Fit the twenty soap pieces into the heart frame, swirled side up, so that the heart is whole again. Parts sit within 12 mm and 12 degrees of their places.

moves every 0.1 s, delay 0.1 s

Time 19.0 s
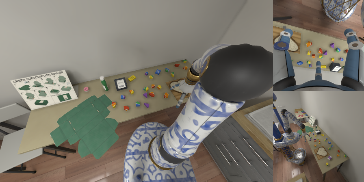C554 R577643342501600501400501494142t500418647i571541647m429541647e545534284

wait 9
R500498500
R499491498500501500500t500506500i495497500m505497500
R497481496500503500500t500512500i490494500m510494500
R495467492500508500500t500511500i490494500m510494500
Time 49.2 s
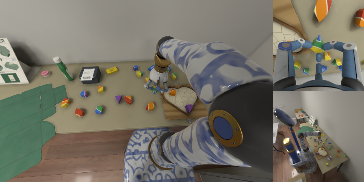C554 R536617338499600502414499551032t500473633i517511631m479513633e539533259

R550501491500454499500
R549500491500455498500e509500496
R545502492500462498500i494495496m510487491
R539504492500471499500
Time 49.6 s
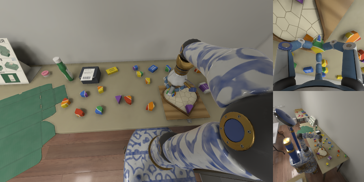C554 R557618334500600502401500485032t500473633i517511631m479513633e543533257

R528507495500483499500i495495497
R518508497500493498500
R509505498
hold
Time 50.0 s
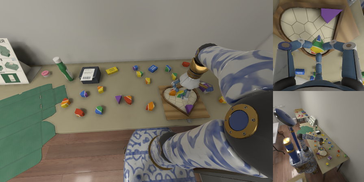C554 R568620331500600501407501463032t500473633i518510632m479513633e543533259

Ri495497497
hold
hold
R499501499500503499500i496498498m510487491
R498503497500505498500
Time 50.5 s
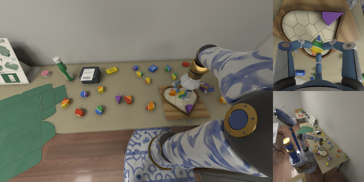C554 R568621331501600501407501464032t500473633i518510632m479513633e543533258

R498503496501506498500
R499504497
R500505499500501500500
R500505500
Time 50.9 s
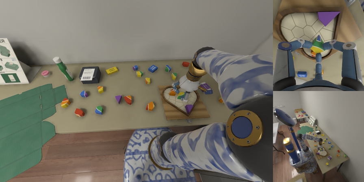C554 R567623330503600502405504470032t500473633i518510632m479513633e543533257

R500505500
R500505500
R500505500
R500505500t500511493i497498499
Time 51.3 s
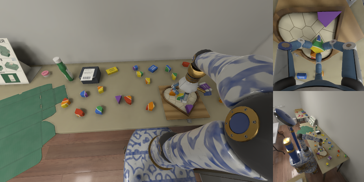C554 R567625330503600502405503470032t500473633i518510632m479513633e543533258

R500506500
R500506500t500509494i498498499m509492493
Rt500503498i499499499m503496498
R500501500t500499500i500500499m499500500
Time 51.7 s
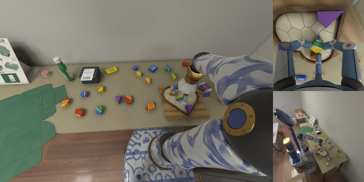C554 R567627330503600502405503470032t500473633i518510632m480513633e543533259

Rt500498500i501501499
Rt500497500i502501500m498501500
Ri506504501m497502500
Rt500499500m497501500
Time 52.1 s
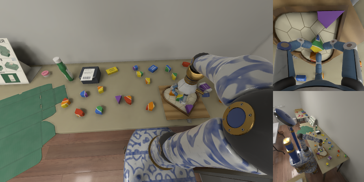C554 R567628330503600502405503470035t500471633i519511632m478513633e543533259

Rt500501500
hold
R500499500t500497500i504503500m496502500
R500492500t500497500
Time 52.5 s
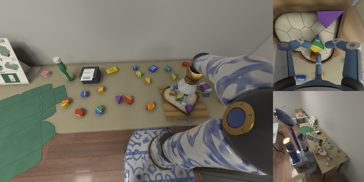C554 R567627330503600502405503470042t500470633i525514632m475514633e543533259

R498484502i503502500
R487482511500501500500
R474484522499502501500
R463490531499503501500
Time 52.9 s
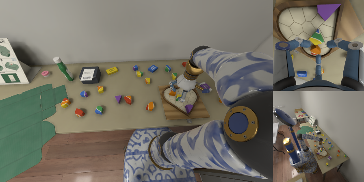C554 R562620335503600501404503472048t500468633i527516633m472516633e542533260

R457496535500503501500
R455500537500503501500
R454502537500504501500
R455504536500504502500
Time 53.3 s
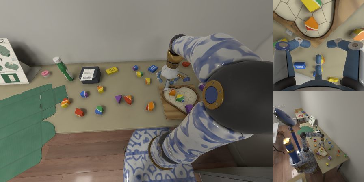C554 R542619351503600500403503477048t500468633i527516633m472516633e539533274

R458506534500503502500
R464507530501503501500
R471507524501502501500
R479505517
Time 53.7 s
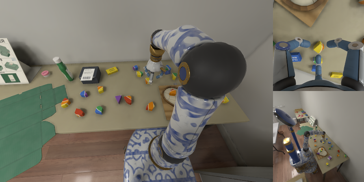C554 R526622364501600500402501481048t500468633i527516633m472516633e534536288

R486504511
R493502506
hold
hold
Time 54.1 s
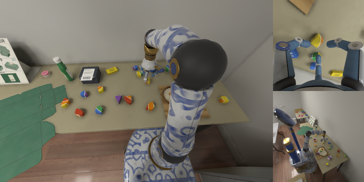C554 R523623368501600500402501481048t500468633i527516633m472516633e532537292

hold
R500508500500501500500
R501517501
R501517501501501500500
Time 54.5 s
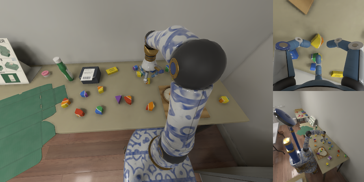C554 R523626368501600500402501482048t500468633i527516633m472516633e532537293

R500514500t500502500i498498500m503499500
R500508499t500504500i496497500m504498500
R500503500
R500500500i496498500m505497500
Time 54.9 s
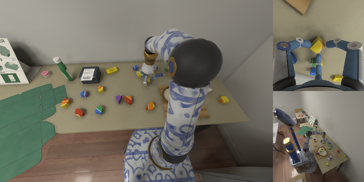C554 R523630368500600501402501482041t500471633i524514633m475515633e532537294

Rt500506500i496498500m505497500
Rt500506500i496498500m505497500
Ri496498500m505497500
Rt500499499i499500499m501499499
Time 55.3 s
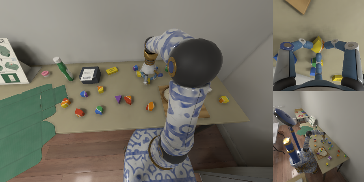C554 R523630368500600501402501482032t500476633i521512633m479512634e532537294

Rt500502497i495497497m506496496
hold
hold
R500490500t500504498i494497497
R502480499500502500500t500505498m507496496
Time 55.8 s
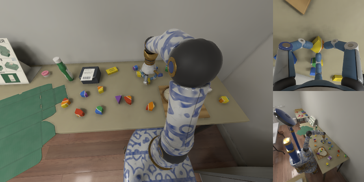C554 R523630368501600501402501482032t500475632i521512632m480512633e532537293

R508472493500512500500i493496496
R515469487500524500500t500506497i492496496m508495495
R521478480500535500500
R527490476499542500500t500507497i491495495m510494494
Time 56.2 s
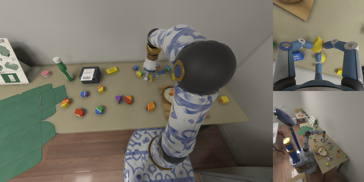C554 R527618364500600502400500508032t500475632i521512632m480512633e535534284

R530496473499545500500t500507496i490494494m511494493
R530499473500545500500
R530500473500546500500t500509495i489493493m512493492
R529500474499545500500
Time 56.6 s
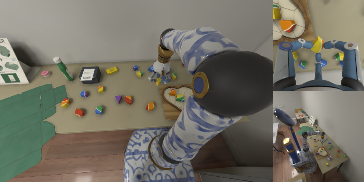C554 R540617352500600502428499570032t500475632i521512632m480511633e540533272

R529501474499545500500
R529501475499544500500
R525502478499537500500
R521503481499529499500
